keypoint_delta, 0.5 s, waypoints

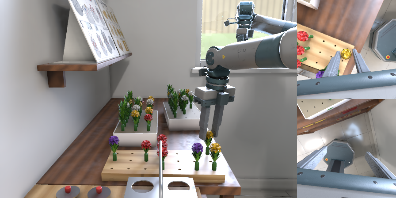R 477 100 1236, 0 100 0, 50 0 86, 128. L 200 302 755, -6 99 13, 89 0 46, 41. Base. Camera 401, 0 23 97, 100 1 0

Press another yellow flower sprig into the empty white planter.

R500500501501500499501500499 L500503500484500493514499508 B500500500
